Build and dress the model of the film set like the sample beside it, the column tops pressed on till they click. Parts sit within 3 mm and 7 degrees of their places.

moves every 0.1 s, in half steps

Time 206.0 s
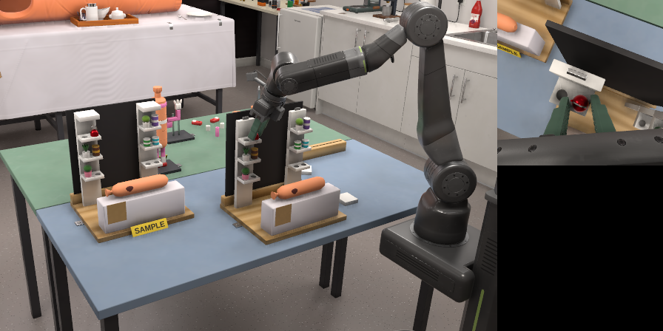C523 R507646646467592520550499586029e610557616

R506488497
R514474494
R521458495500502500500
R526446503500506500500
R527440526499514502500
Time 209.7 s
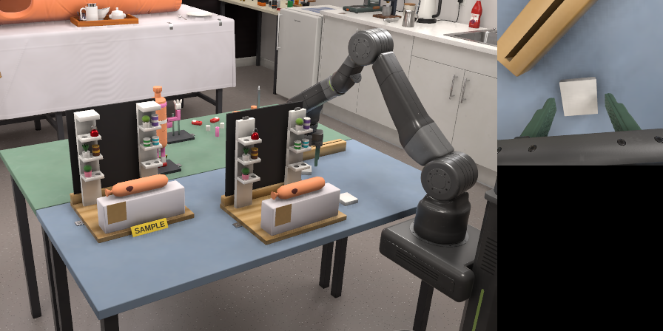C523 R555704729500600500600500492068e590583669

hold
R499498497
hold
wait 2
R501512498
R501524498
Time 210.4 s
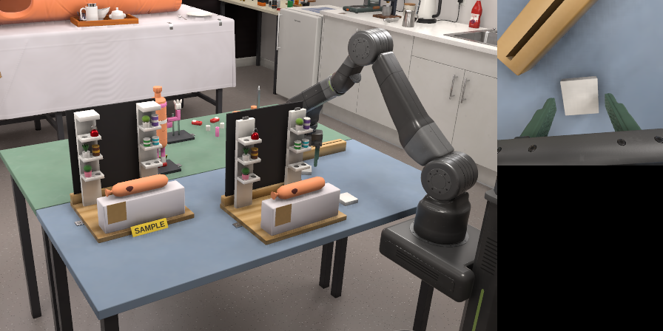C523 R555704729500600500600500492068e590583670

R501528498
R503524499
R503514499
hold
R501498498
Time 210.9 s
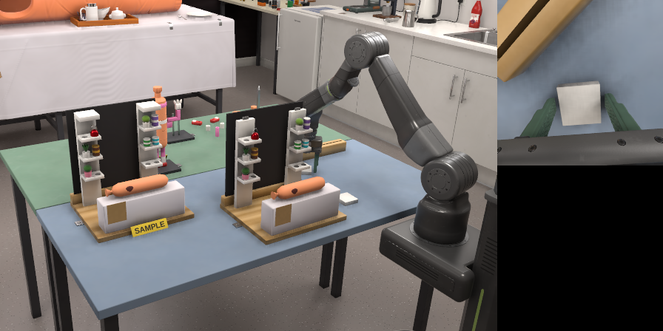C523 R555710729500600500600500492068e588586671

R501498498500500500475
R501500498
hold
hold
hold
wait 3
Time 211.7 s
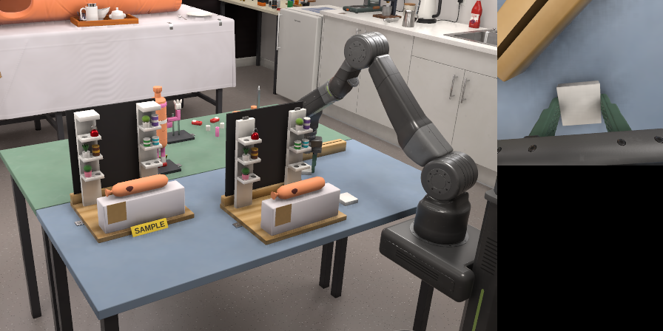C523 R555710728500600500600500492053e588586671

R500482500
R502466501501500498500
R510448507500500491500
R517436514501500482500
R530424528503502470500
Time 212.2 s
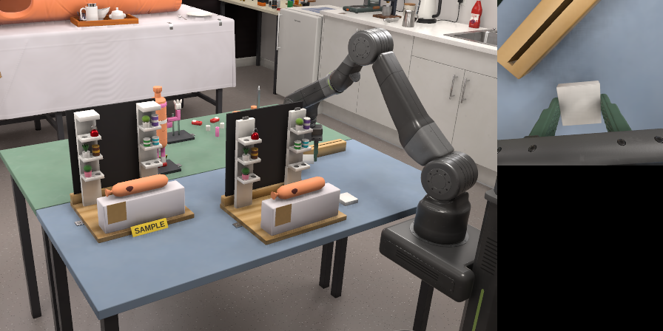C523 R557698731509600501599491492053e590582669

R545418535505502457500
R560416537505502448500
R571418532505504441500
R582424524505506437500
R593432516505506432500
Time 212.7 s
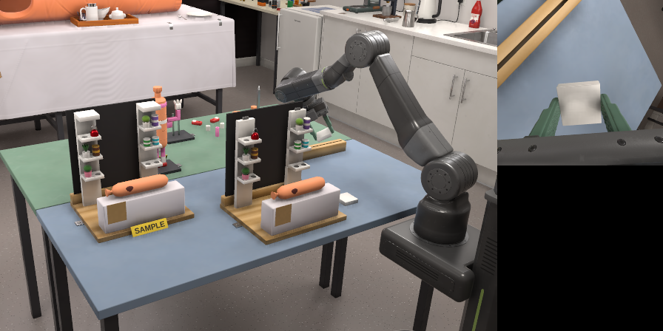C523 R575677739556583504582445487053e588584670

R603446503506508430500
R607460492506510430500
R604472481506510435500
R595486476505510444500
R572494480504508459500
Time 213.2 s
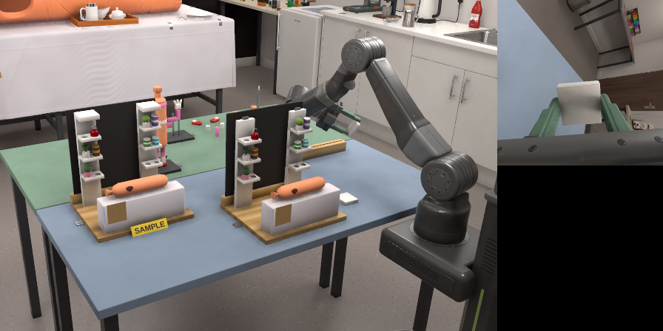C523 R601669736592539500538410478053e587590675

R547498484502506471500
R524500490
R509500496500502496500
hold
hold
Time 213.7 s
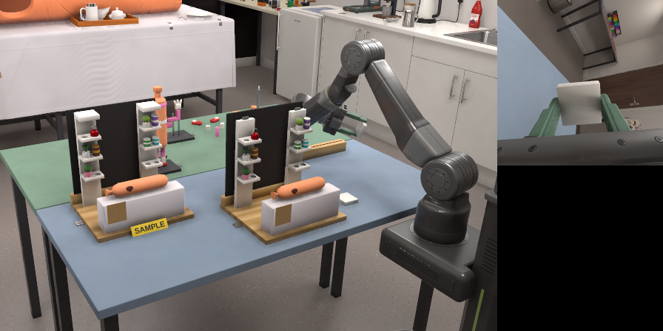C523 R605669735595531498529407476053e587592677

R495488488501504507500
R487476473501508514500
R478458456503514524500
R470448443504520534500
R461440433506524540500
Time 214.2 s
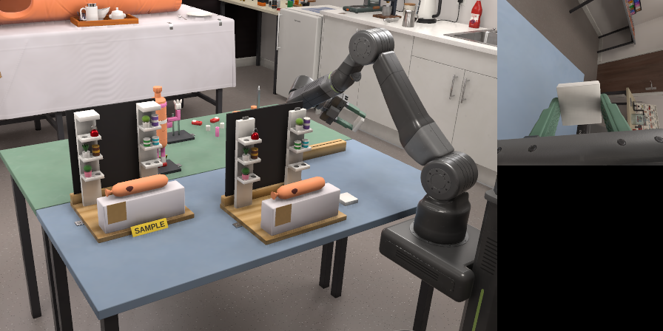C523 R599659725586550489545416470053e591582670

R456440431509526539500
R449440430510526540500
R447442430512524541500
R442444430513524539500
R440446431514524537500
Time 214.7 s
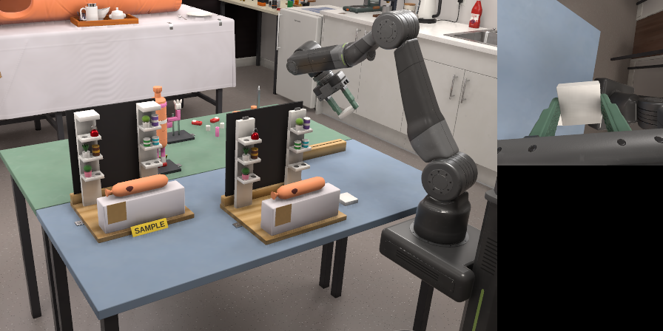C523 R585644706559578479562440450053e602567652

R435450431517524536500
R432454432519524536500
R428458432518524535500
R426460435519522533500
R423464436519520533500
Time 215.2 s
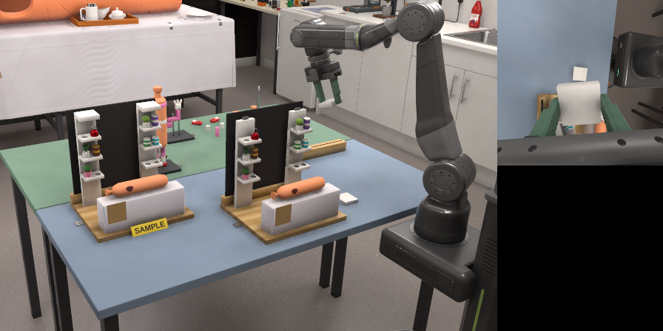C523 R566633688528595485564470429053e613557635

R421468437520520531500
R418474437519520528500
R419480443517518527500
R432488454514514524500
R448498465511510517500
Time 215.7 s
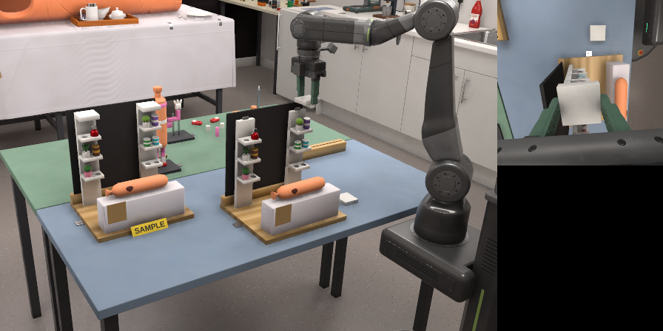C523 R546627674503600498556497417053e620554625

R469512481506506510500
R487520491
R498516499
R502506501
hold
hold
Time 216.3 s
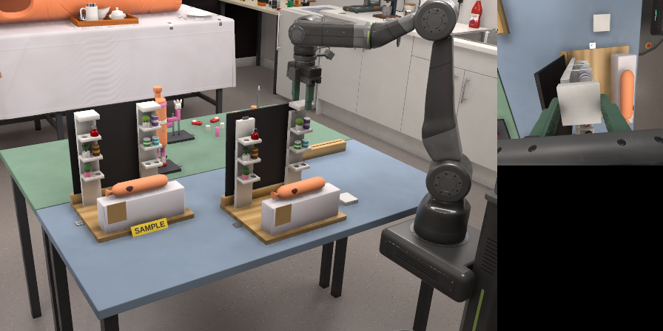C523 R543631672500600500554500416053e620554624

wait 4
R503502499
R502506501
R502506501
R502506501
R503506499
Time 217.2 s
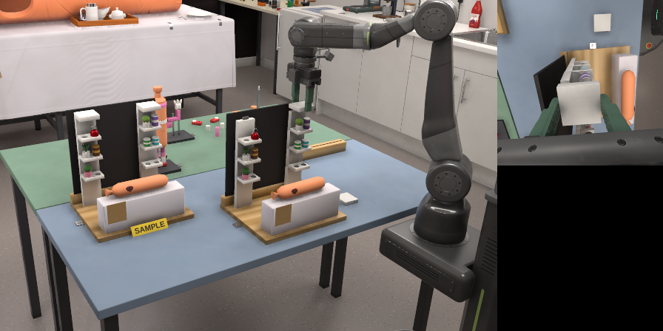C523 R543632672500600500554500416053e619554624

R503508499
R503508499
R502508501
R502506501
hold
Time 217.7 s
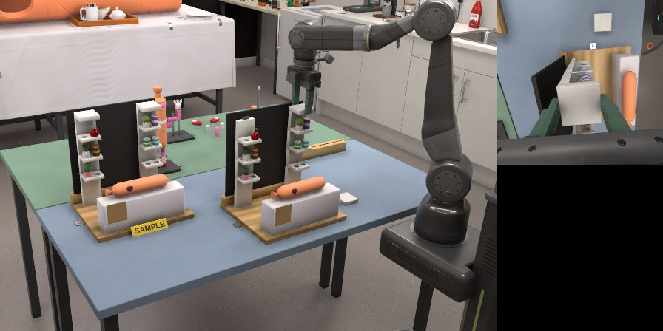C523 R543634672500600500554500416053e619554624

R503498499
hold
hold
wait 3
R502506501
R502514501
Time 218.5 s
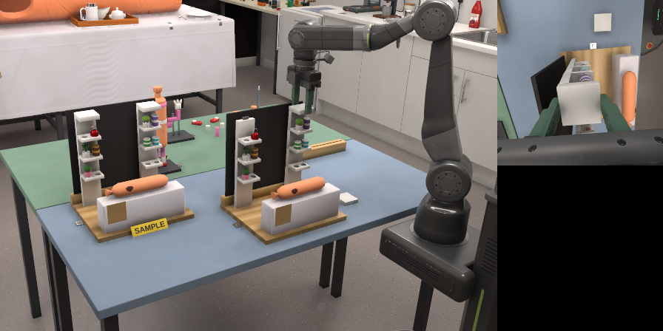C523 R543634672500600500554500416053e619554624

R503520499500500500500
R503522499
R503524499
R503522499
R503514499
R503504499
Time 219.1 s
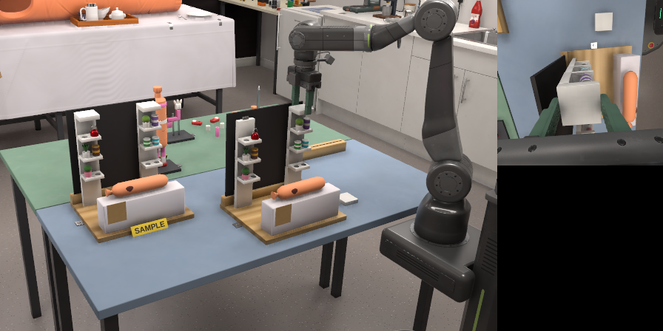C523 R543634672499600501554501416053e619554624

R503500499
R502496501
R502494501
hold
hold
R503498499500500500500
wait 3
R502498501500500500510
R502498501500500500507
hold
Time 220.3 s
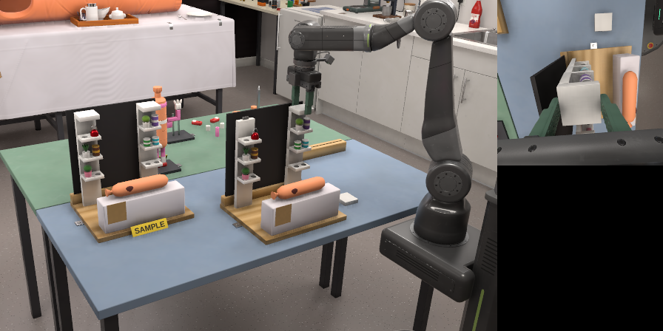C523 R543634672500600500554500416053e619554624

hold
R503500499
hold
R503492499
R503472499
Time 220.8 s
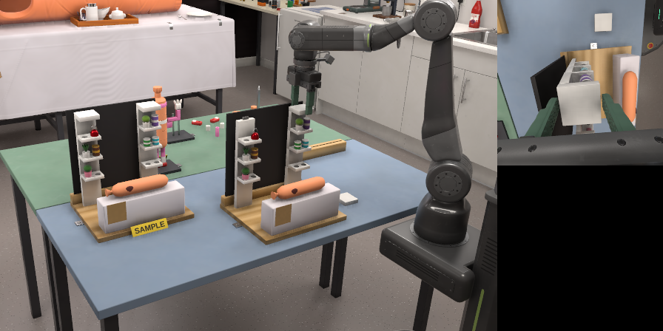C523 R543634672500600500554500416060e620554624

R511460501498496499500
R531460505500484496500
R556468510499470493500
R582482512499454493500
R595502517499444493500
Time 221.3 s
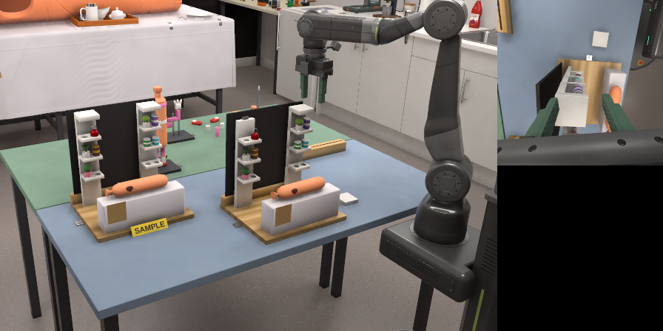C523 R554625674504600500571497429060e627553622

R592528515499438493500
R579554513498438495508
R563578509495440497500
R548594508493444501500
R537604504495450502500
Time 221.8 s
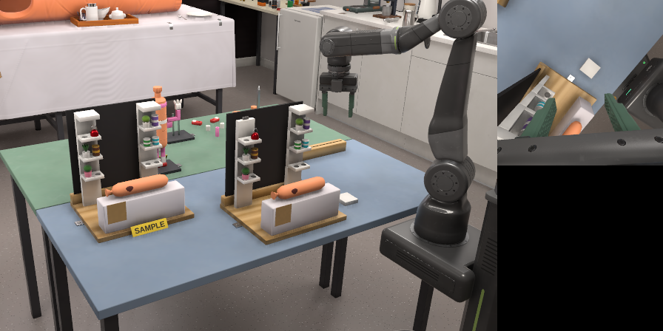C523 R573642677506600500597494477068e634552620

R530606500495454502500
R524604497495458502500
R522604496496460503500
R522606494498462504500
R522606489500462504500
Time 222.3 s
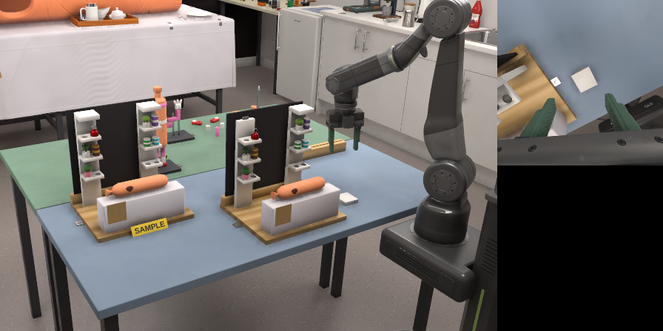C523 R580671677505600498598496517068e626553626

R518606487500464504500
R517604486503466504500
R515600485503470504500
R513588484502474505500
R508566489502480505500
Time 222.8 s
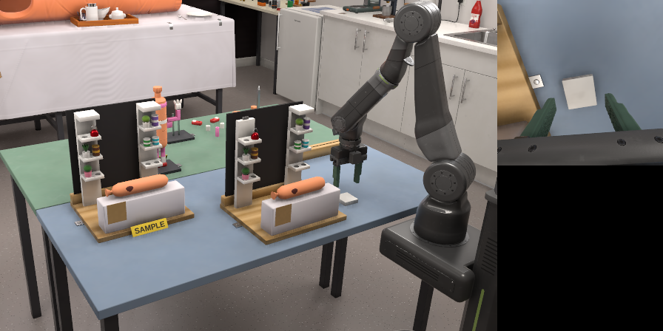C523 R584698673501600500589499545068e610559636

R507542492503488504500
R503518495
R501504498500498500500
hold
hold
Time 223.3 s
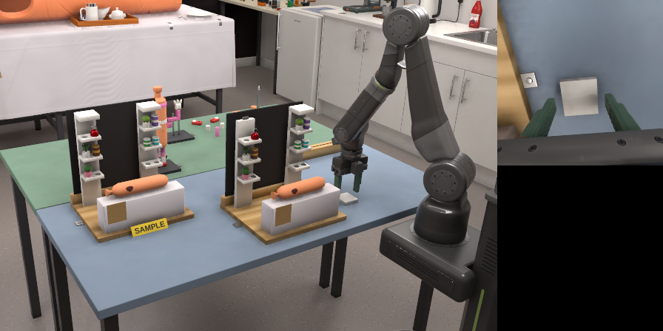C523 R584704672500600501586500551068e605561639

R501510498
R501522498
R503528499
R502524501
R500514500
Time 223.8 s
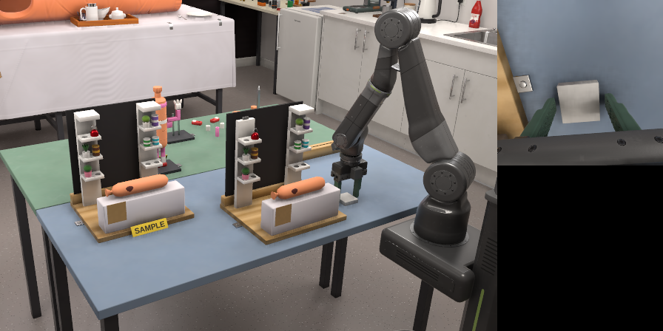C523 R584708672500600500586500551068e600564642

R501504498
hold
R503500499499500502475
hold
R500500500
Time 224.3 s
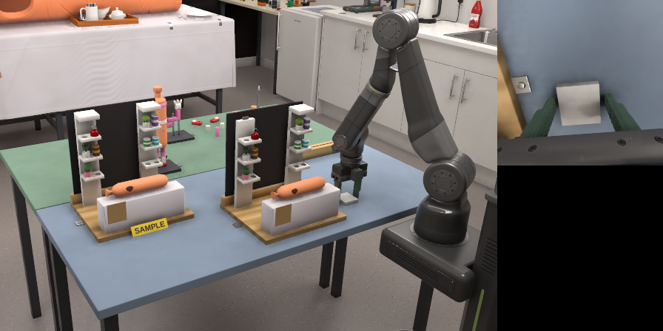C523 R584710672500600500586500551068e600564643

hold
hold
hold
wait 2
R503484499
R504466497501498498500
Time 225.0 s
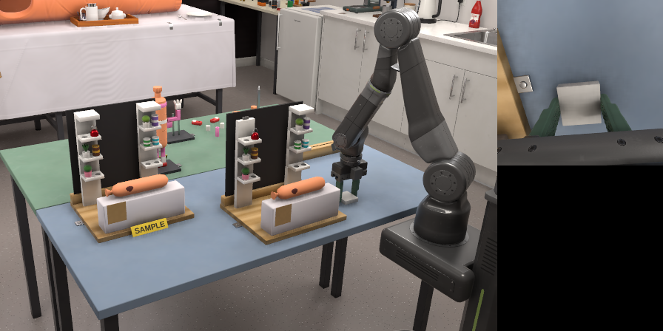C523 R584708672500600500586500551053e601564642

R510448485500496487500
R519440469501496473500
R527434453503492456500
R533428443505486441500
R532422445506480435500
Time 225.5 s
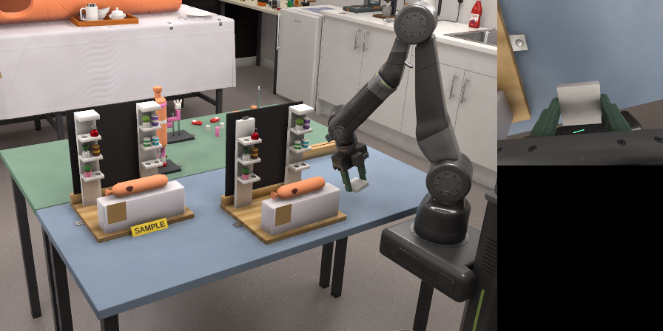C523 R591690661535593505576468557053e609558629

R527420453505476432500
R518420467507474433500
R511420476507472433500
R503420486507468436500
R496420495508466439500
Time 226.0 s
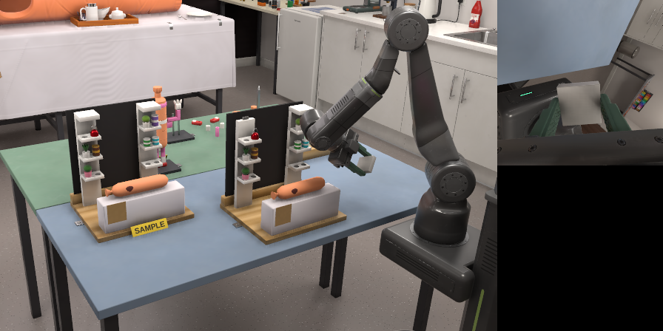C523 R593669654577558527528432567053e600560620

R491424504507464440500
R485432510506464446500
R486448513506472460500
R490464510504480472500
R496482507501490485500
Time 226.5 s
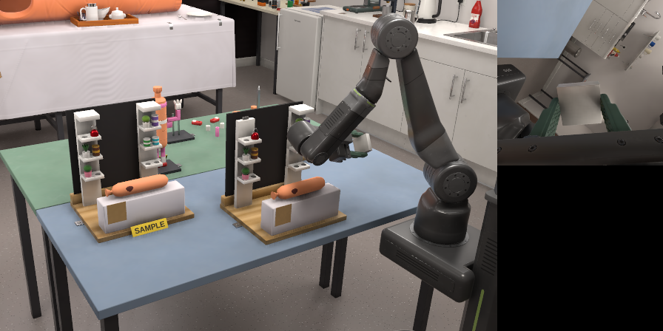C523 R590654657583525550484426565053e592564614

hold
hold
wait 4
R504500502
hold
R502500501
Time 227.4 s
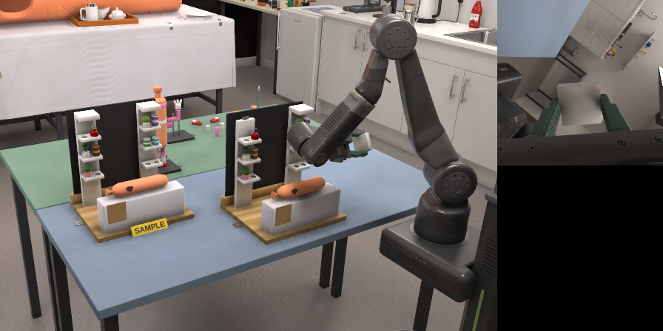C523 R590654657583524550483426565053e591565614

hold
R500498500499498502500
R488494493498496508500
R471488487497492514500
R448478479493484526500
R427470472487478536500
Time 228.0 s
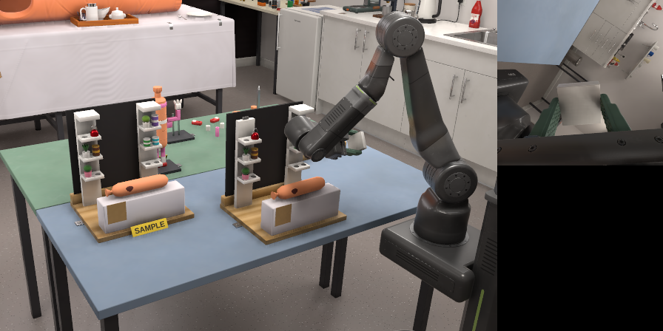C523 R583652654576535555486426566053e597562612

R413466471483474541500
R402464475478472540500
R398464479472470539500
R397466481467468537500
R396468487464468533500
